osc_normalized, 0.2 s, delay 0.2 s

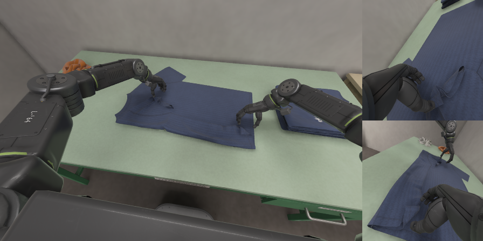R 522 -224 855, -31 0 -95, 26 96 -9, 50, tips 13 8 104, 18 70 105, 3 71 105, -11 71 103, -23 73 92. L 662 210 851, -9 -1 -100, -81 59 7, 50, tips 13 -8 104, 18 -71 105, 3 -71 106, -11 -71 102, -23 -73 92. Base. Head 9 54. Camera 127 11 1381, 57 9 -81, 15 -99 0

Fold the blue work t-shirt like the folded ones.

[0.061, -0.016, 0.089, -0.005, -0.131, -0.026, -0.25, 0.000, 0.000, 0.000, 0.000, 0.000, 0.000, 0.000, 0.000, 0.000, 0.000, 0.000, 0.000, 0.000, 0.000, 0.000, 0.021, 0.000, 0.088, 0.007, -0.041, 0.080, -0.24, 0.000, 0.000, 0.000, 0.000, 0.000, 0.000, 0.000, 0.000, 0.000, 0.000, 0.000, 0.000, 0.000, 0.000, 0.000, 0.000, 0.000, 0.000, 0.000, 0.000]
